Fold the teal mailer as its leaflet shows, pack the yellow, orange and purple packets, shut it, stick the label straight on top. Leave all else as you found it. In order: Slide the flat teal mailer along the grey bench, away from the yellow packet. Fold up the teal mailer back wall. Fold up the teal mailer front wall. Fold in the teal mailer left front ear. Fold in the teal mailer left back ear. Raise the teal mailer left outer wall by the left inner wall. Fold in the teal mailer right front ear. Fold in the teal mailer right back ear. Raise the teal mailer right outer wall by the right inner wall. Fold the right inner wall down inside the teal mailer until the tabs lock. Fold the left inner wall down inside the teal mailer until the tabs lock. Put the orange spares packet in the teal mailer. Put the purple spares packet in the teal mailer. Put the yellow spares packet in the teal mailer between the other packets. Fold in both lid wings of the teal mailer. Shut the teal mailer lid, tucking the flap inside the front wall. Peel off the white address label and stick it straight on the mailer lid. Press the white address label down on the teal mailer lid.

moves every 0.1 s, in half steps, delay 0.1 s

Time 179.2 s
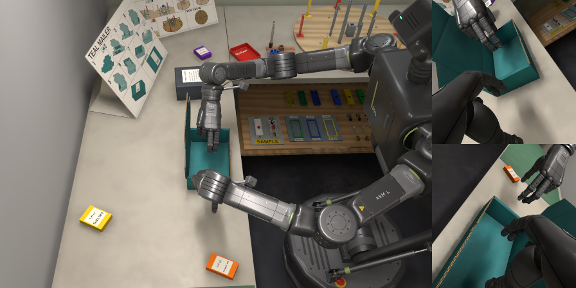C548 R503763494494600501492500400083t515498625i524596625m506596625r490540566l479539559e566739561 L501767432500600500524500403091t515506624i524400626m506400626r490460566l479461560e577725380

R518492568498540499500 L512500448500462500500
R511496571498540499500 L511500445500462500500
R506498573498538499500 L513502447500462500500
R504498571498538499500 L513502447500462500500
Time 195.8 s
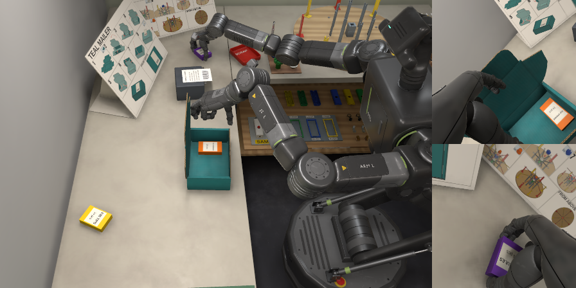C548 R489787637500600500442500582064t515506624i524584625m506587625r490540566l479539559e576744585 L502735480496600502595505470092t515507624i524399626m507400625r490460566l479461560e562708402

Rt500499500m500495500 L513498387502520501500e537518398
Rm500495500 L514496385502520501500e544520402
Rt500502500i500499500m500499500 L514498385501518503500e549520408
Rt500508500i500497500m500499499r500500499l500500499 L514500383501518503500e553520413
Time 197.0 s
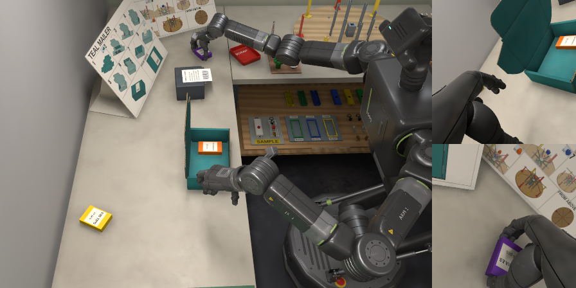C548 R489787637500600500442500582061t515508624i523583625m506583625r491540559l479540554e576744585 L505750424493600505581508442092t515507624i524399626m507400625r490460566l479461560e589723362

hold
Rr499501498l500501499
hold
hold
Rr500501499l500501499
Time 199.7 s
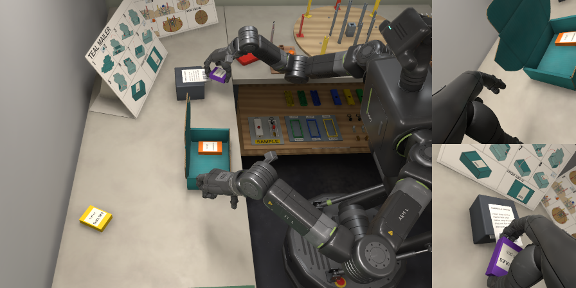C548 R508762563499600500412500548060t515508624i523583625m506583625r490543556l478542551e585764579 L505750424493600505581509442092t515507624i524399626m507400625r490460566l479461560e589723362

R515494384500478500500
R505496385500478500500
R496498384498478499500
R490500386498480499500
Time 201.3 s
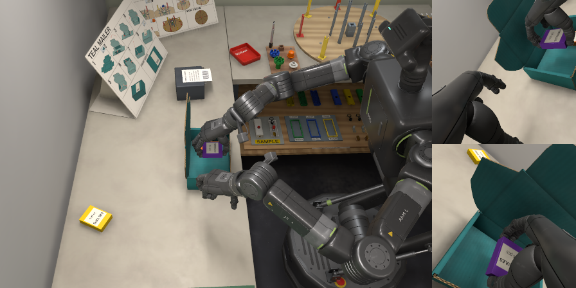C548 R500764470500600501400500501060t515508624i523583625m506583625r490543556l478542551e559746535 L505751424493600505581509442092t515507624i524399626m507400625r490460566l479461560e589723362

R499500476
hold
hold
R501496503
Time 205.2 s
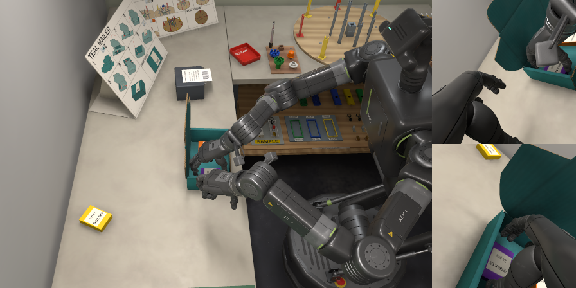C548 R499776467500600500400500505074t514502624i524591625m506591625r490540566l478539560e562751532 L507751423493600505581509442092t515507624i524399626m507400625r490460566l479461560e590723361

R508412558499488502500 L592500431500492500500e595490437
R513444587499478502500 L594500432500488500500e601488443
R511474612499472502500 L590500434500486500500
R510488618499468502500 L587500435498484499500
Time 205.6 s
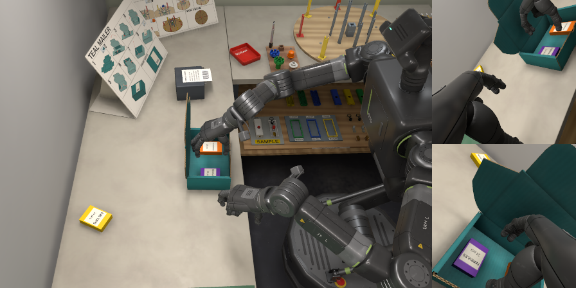C548 R501764482498600499400498492074t514502624i524591625m506591625r490540566l478539560e562749548 L525751408492600505585510448092t515507624i524399626m507400625r490460566l479461560e611721349

R512494615499468502500 L587502435499484497500
R512494615499468502500 L589500431501484498500
R513494613499468502500e548498607 L589500431500486500500
R514494616499468502500e552492605 L589500431500486500500
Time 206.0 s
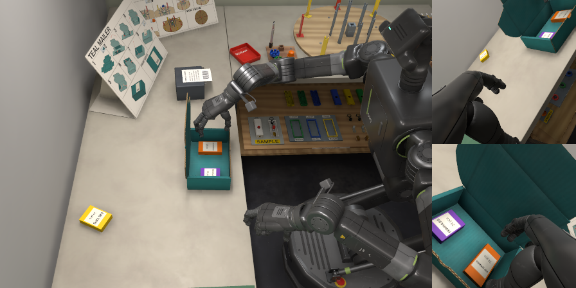C548 R503763505497600498405497470074t514502624i524591625m506591625r490540566l478539560e570751570 L543752394491600504590510458092t515507624i524399626m507400625r490460566l479461560e635716343

R514494616498468503500 L588502433498484499500
R512496607498468503500 L589502431498484499500
R509494563498468503500 L588500433500484500500
R511494509499468502500 L588500433501486498500e619472533
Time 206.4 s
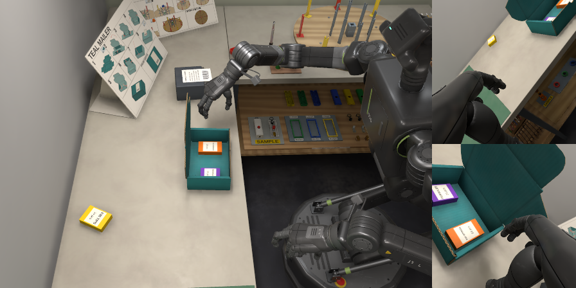C548 R505762524496600496414494450074t514502624i524591625m506591625r490540566l478539560e580749586 L560752381491600503594510468092t515507624i524399626m507400625r490460566l479461560e661708346

R509496449499466502500 L588502430501490498500e610484540
R511494409499468502500 L583502434e599494542
R528488397499468502500 L553500458500498500500
R552476412499468502500 L521500485
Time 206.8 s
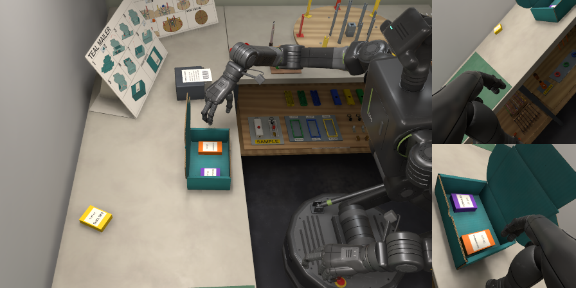C548 R508761510496600494428493431074t514502624i524591625m506591625r490540566l478539560e575750580 L576753368491600503596510473092t515507624i524399626m507400625r490460566l479461560e680706354

R576468437498468503500 L503498499
R592460457498472503500
R600458469499484502500
R597460474
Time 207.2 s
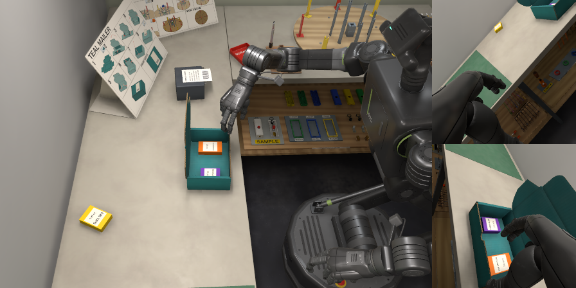C548 R525753499494600493442491419074t514502624i524591625m506591625r490540566l478539560e574749579 L576753368491600503596509473092t515507624i524399626m507400625r490460566l479461560e680706354

R564474486
R527488496
R502498501
hold
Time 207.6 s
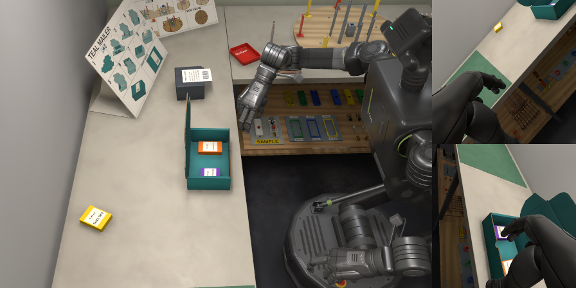C548 R534750497494600493442491419074t514502624i524591625m506591625r490540566l478539560e574749580 L576753368491600503596509473092t515507624i524399626m507400625r490460566l479461560e680706354

hold
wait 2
R499500502 L500498504
L498498506
hold
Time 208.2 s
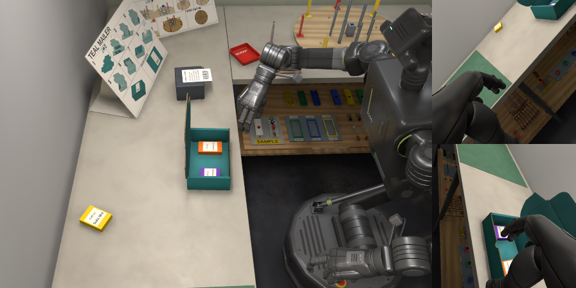C548 R533750497495600493442491419074t514502624i524591625m506591625r490540566l478539560e574749579 L576753368491600503596509473092t515507624i524399626m507400625r490460566l479461560e680706354

hold
hold
B503500496
B513499484
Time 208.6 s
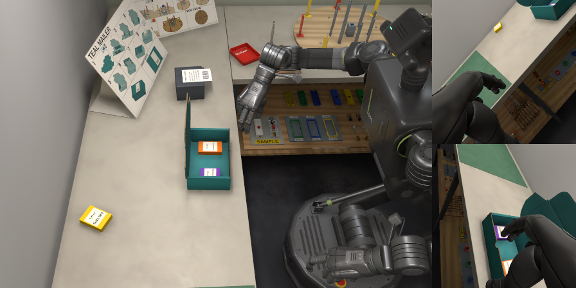C548 R533750497495600493442491419074t514502624i524591625m506591625r490540566l478539560e574749580 L576753369491600503596509472092t515507624i524399626m507400625r490460566l479461560e679706354

B527497466
B540495450
B550494438
B554493433
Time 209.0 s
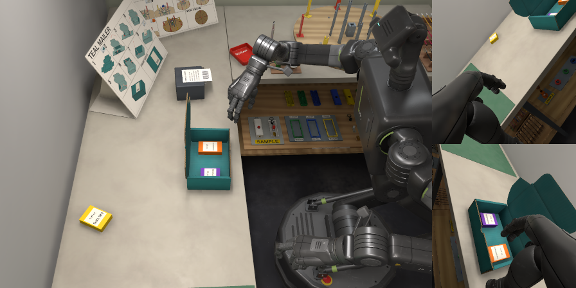C548 R521751514494600494431491428074t514502624i524591625m506591625r490540566l478539560e573749590 L546753381491600504591510460092t515507624i524399626m507400625r490460566l479461560e646706352

L502496501498500499500 B553493433
B548493440
B540495450
B528497465
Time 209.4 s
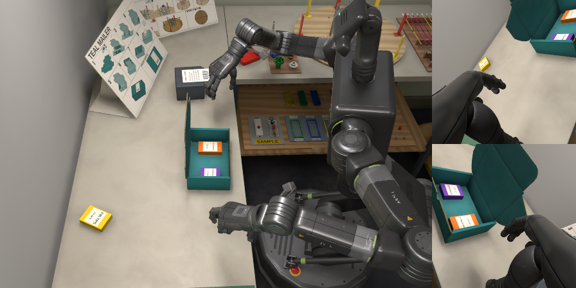C548 R507751540493600494420491441074t514502624i524591625m506591625r490540566l478539560e573749606 L508753405493600505583508444092t515507624i524399626m507400625r490460566l479461560e603706358

B514499481
hold
hold
hold
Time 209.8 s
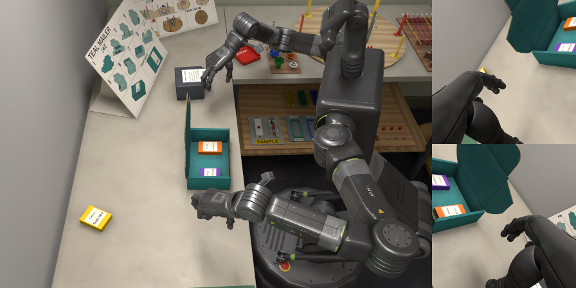C548 R507750544492600495418491444074t514502624i524591625m506591625r490540566l478539560e573749608 L503753409493600505581509442092t515507624i524399626m507400625r490460566l479461560e596706360

L495500504
hold
hold
hold
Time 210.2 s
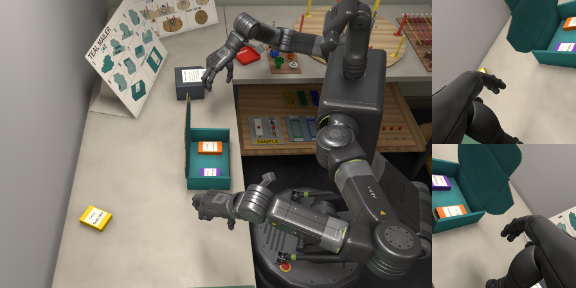C548 R506751544493600495418491444074t514502624i524591625m506591625r490540566l478539560e573749608 L503753409493600505581509442092t515507624i524399626m507400625r490460566l479461560e595706360

hold
L462504511t500504500i500497500m500496500
L419512522
L395518527498496499500
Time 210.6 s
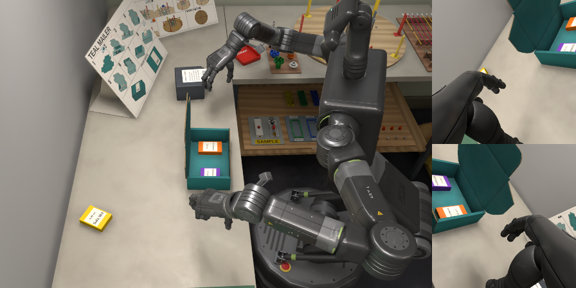C548 R507750544492600495418491444074t514502624i524591625m506591625r490540566l478539560e573749608 L495754411493600505581509442096t515509624i524397625m507397626r490460566l479461560e586707359

L393516526498494499500
L395514527498492499500
L397514527497492498500
L398514525497492498500
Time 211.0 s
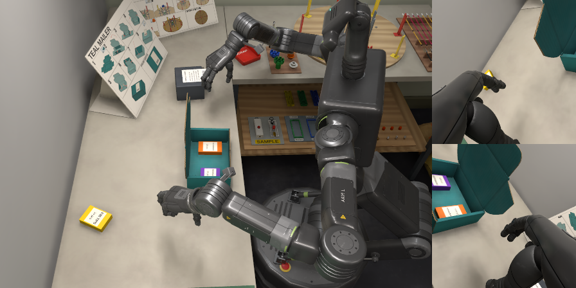C548 R506750544493600495418491444074t514502624i524591625m506591625r490540566l478539560e573749608 L474758416495600504583506445096t515510623i524398626m507396626r490460566l479461560e563712361

L398514525497492498500
R502498501 L398514525498492499500
L398514525498492499500
L396512526498492499500e407524557
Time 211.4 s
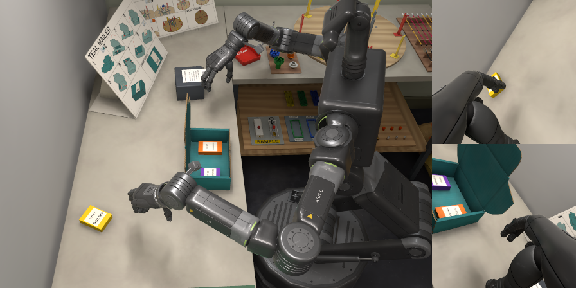C548 R506751544493600495418491444074t514502624i524591625m506591625r490540566l478539560e573749608 L453762421497600503586504450096t515510623i524398626m507396626r490460566l479461560e543720369

L396512526497492498500
L398512525496492500500
L398516525497492501500
L398516522497492501500
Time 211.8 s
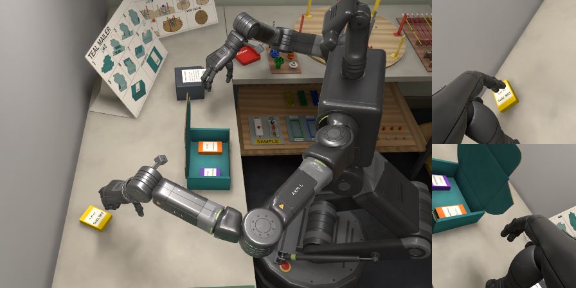C548 R506751544493600495418491444074t514502624i524591625m506591625r490540566l478539560e573749608 L432765426499600501589501454096t515510623i524398626m507396626r490460566l479461560e525724383

L401520522498492499500
L416540520
L437554517
L465542506498498503500
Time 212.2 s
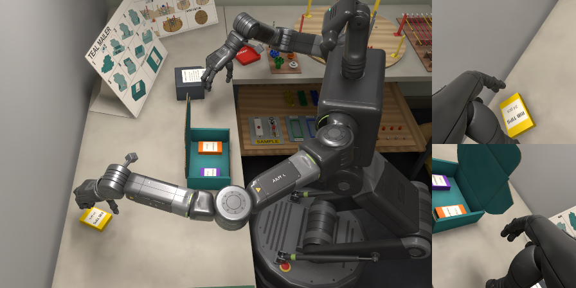C548 R506751544493600495418491444074t514502624i524591625m506591625r490540566l478539560e573749608 L415773430501600501590499457096t515510623i524398626m507396626r490460566l479461560e511727402

L487514501
L501498498
hold
hold
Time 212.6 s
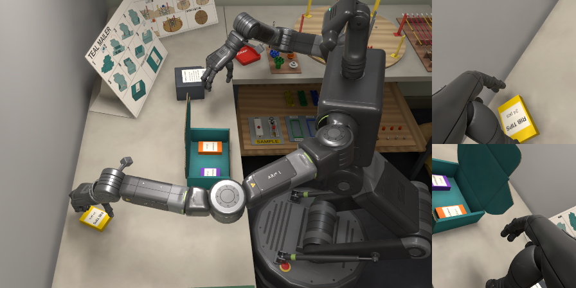C548 R506750544493600495418491444074t514502624i524591625m506591625r490540566l478539560e573749608 L413776430500600500591500458096t515510623i524398626m507396626r490460566l479461560e510728404

L502520501i500497499m500499500
L502540501500502500500
L502554501i500498499
L501548498
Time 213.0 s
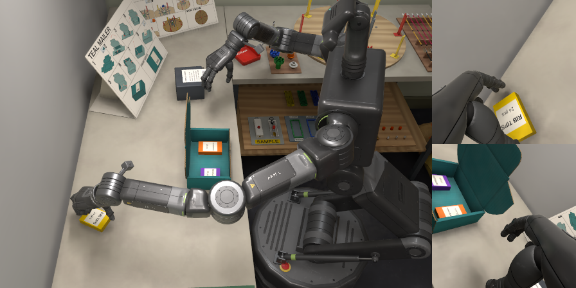C548 R506751544493600495418491444074t514502624i524591625m506591625r490540566l478539560e573749608 L412783430500600500590500457096t515510623i524397625m507395626r490460566l479461560e510731405

L503530499
hold
L503496502
Lt500493501i500498499m500502500e496492502
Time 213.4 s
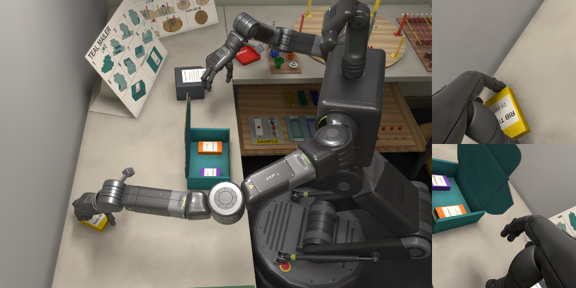C548 R506750544493600495418491444074t514502624i524591625m506591625r490540566l478539560e573749608 L413787430500600500590500457096t515510623i524400626m507395626r490460566l479461560e510733406

Lt500491501i500501499m500504500
Lt499492501i500500499m500504500
Lt499494500m500504500
Lt500494500i500495498m500504500
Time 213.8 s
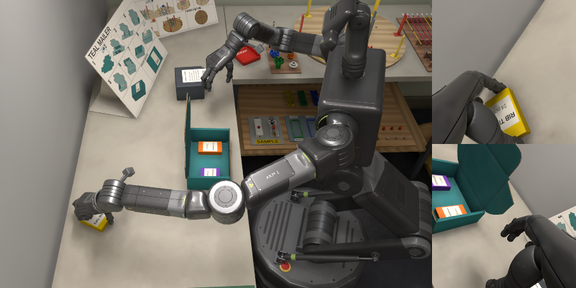C548 R506750544493600495418491444074t514502624i524591625m506591625r490540566l478539560e573748608 L413787430500600500590500457085t515501624i523404627m507400625r490460566l479461560e510732406

Lt500499500i500492498m500504500
Lt500501500m500505500
Lm500505500
Lm500505500
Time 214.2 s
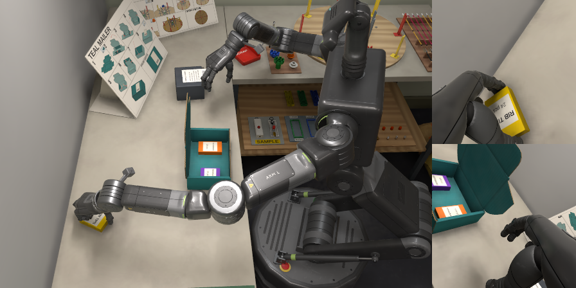C548 R506751544493600495418491444074t514502624i524591625m506591625r490540566l478539560e573748608 L413787430500600500590500457085t515501624i523397625m507405625r490460566l479461560e510732406

Lm500505500
Lm500505500
Lt500494501i500501501m500501500
Lt500489501i500504501m500502500r500500498l500500498
Lt500485501i500505502m500504500r500500497
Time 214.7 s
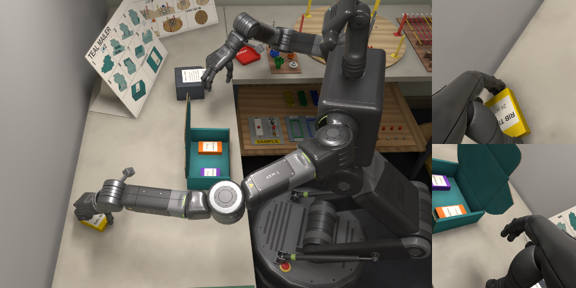C548 R506750544493600495418491444074t514502624i524591625m506591625r490540566l478539560e573748608 L413787430500600500590500457081t515499625i523399626m506407626r490460565l479461559e510732406

Lt500488500l501500497
Li500503501m500509499r500500497
Lm500510499r500500497l501499497
hold
Lr500500497l500500498
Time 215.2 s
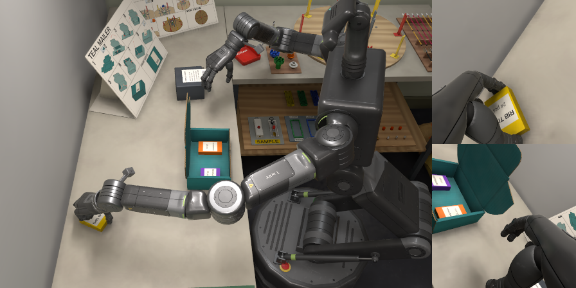C548 R506750544493600495418491444074t514502624i524591625m506591625r490540566l478539560e573748608 L413787430500600500590500457077t515497624i523402627m506407625r490460560l479460555e510732406

Ll500500498
Lr500499497l500500498
hold
Lr500499498l500499498
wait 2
Lt499490501r500499499l500499499
L503494502
hold
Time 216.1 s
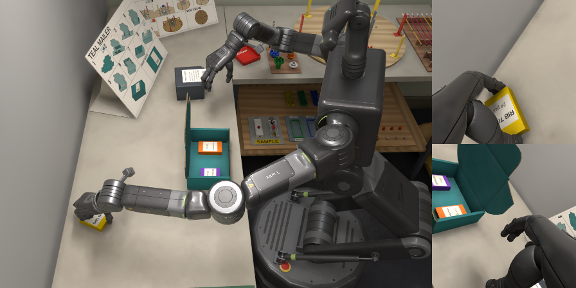C548 R506750544493600495418491444074t514502624i524591625m506591625r490540566l478539560e573748608 L413787430500600500590500457077t515497625i523402627m506407625r490458556l478458551e510732406

hold
hold
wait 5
R500498526506490494500 L503452502
R497498553513480487500 L506408502
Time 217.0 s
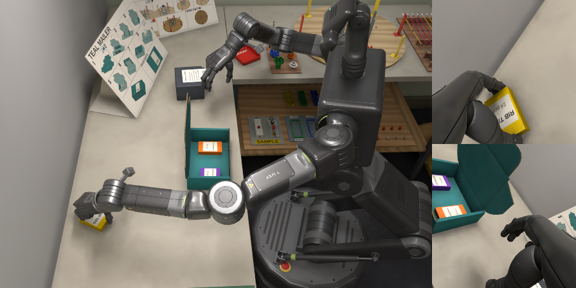C548 R506751546494600496419493442074t514502624i524591625m506591625r490540566l478539560e573748608 L413785430500600500590500457077t515497625i523402627m506407625r490458556l478458551e510731405

R494496579517478485500 L516380505500504500500
R495498592517484485500 L528388511500508500500
R496498599511502490500 L546398520501510503500
R495498597503522499500 L565410528502510504500e530472443
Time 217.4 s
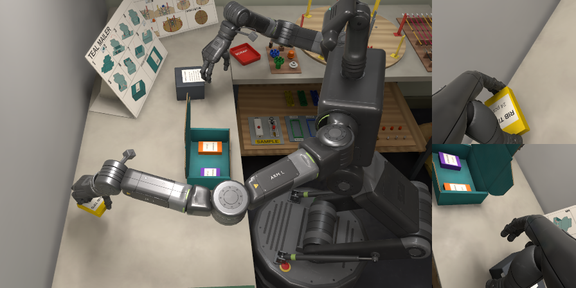C548 R505751563504600506425507435074t514502624i524591625m506591625r490540566l478539560e575742612 L417763432499600500588501453077t515497625i523402627m506407625r490458556l478458551e513723398

R498498582497534508500 L580420535503512502500e535472442
R499498564495538511500 L585426538503512502500e535478449
R502498549492538512500 L588432537502512501500
R501498543491538513500 L588434537502510501500
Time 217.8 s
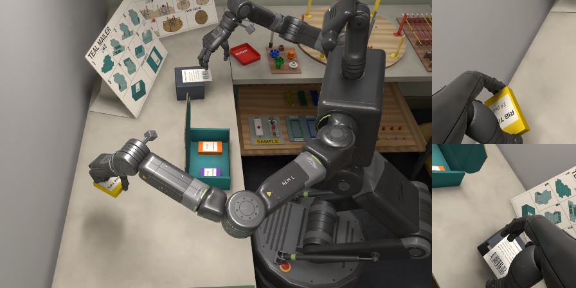C548 R504750577499600502411500455074t514502624i524591625m506591625r490540566l478539560e585743617 L433748439496600502585504447077t515497625i523402627m506407625r490458556l478458551e521718387

R501498543491536513500 L588432540502510501500
R501498543492532512500 L588432540503510502500
R502498530496518507500 L588432537502512501500
R502498511498506503500 L588432537502512501500
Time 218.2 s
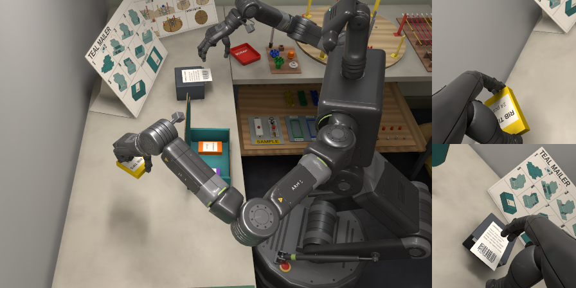C548 R504750585492600498404492475074t514502624i524591625m506591625r490540566l478539560e592744620 L451735446495600503581506441077t515497625i523402627m506407625r490458556l478458551e526715381

L587432539502512501500
L587432539503510502500
L585432538503510502500
R502498501 L585434538503510499500e503472499
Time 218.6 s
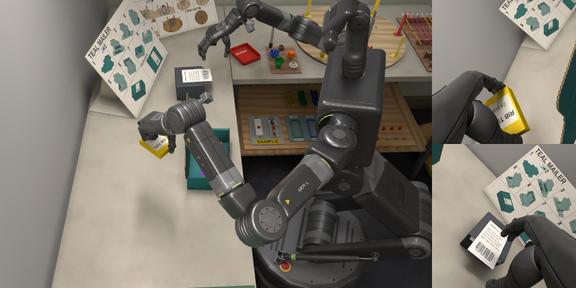C548 R504750585491600498404491475074t514502624i524591625m506591625r490540566l478539560e592744620 L468722454493600505576509436077t515497625i523402627m506407625r490458556l478458551e528712379

L587432539501508498500t498491500i501500500r499499500e496468507
L582436536e492474509
L554458523
L522482510500500500500
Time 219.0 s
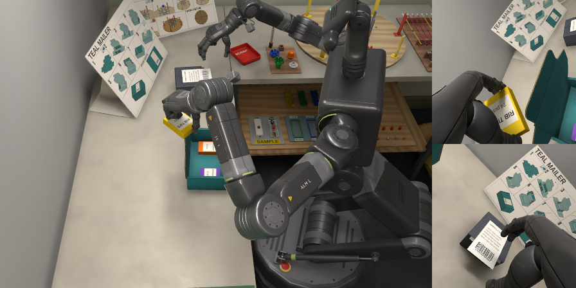C548 R504750585491600498404491475074t514502624i524591625m506591625r490540566l478539560e593744620 L483710461493600506574509433077t514497625i524402627m507407625r490457556l478458551e528707380

Lt500490500i499501500m500508500
hold
L501498498
hold
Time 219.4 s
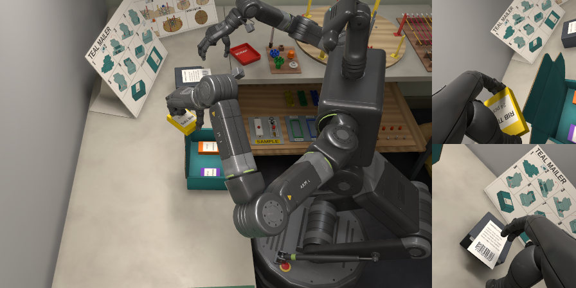C548 R503750585491600498404491475074t514502624i524591625m506591625r490540566l478539560e592744620 L483710461493600506574509433077t514498624i523404627m506408626r490457556l478458551e527707380

hold
R504498498 L501498498
hold
R503498499
L503498499t501489501i500498500
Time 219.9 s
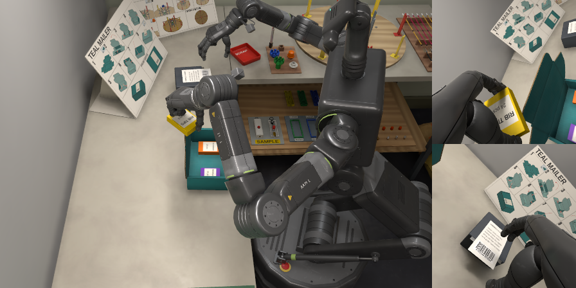C548 R504750585491600498404491475074t514502624i524591625m506591625r490540566l478539560e593744620 L483710461493600506574509433077t514498624i523404627m506408626r490457556l478458551e527707380

hold
hold
B498500504
B491498516
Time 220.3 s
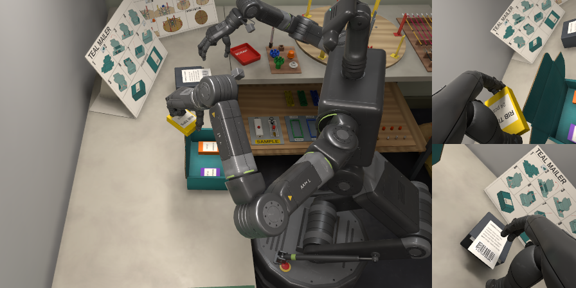C548 R503751584491600498404491475074t514502624i524591625m506591625r490540566l478539560e592744620 L483711460493600506574509433077t515497625i523402627m507407626r490457556l478458551e528707380

Lt500491500i500501500 B481495534
B471493550
B465491561
B463490566
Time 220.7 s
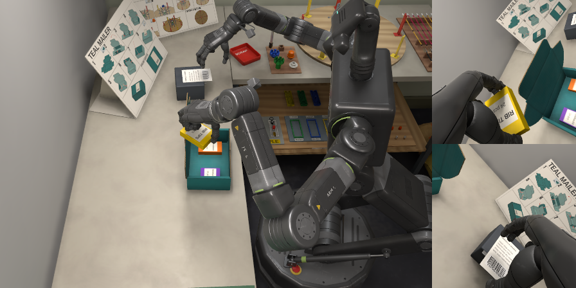C548 R503750568491600497408491462074t514502624i524591625m506591625r490540566l478539560e587744616 L499710443493600505582509444077t515497625i523403627m507407626r490457556l478458551e555707369

B463490566
B466491561
B472493550
B480495536
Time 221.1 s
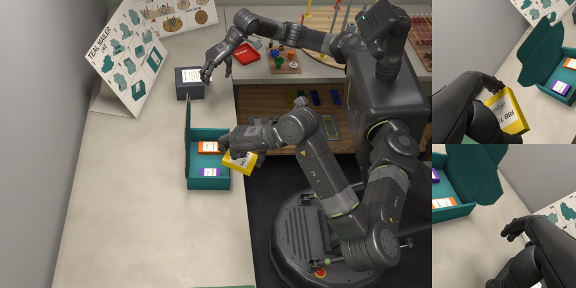C548 R506750547492600495416491446074t514502624i524591625m506591625r490540566l478539560e579744608 L525710423492600503591509459077t515497625i523403627m507407626r490457556l478458551e592707361

B490498518
hold
hold
hold
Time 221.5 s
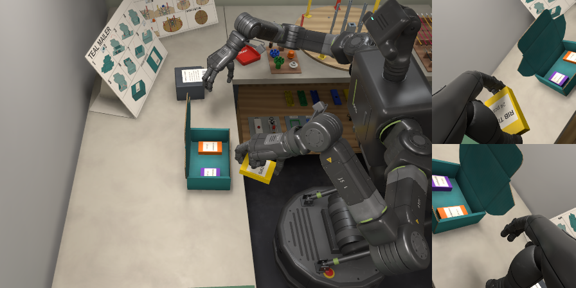C548 R506750544493600495418491443074t514502624i524591625m506591625r490540566l478539560e578744607 L529711420492600503592509462077t515497625i523403627m507407626r490457556l478458551e599707360

hold
hold
hold
hold
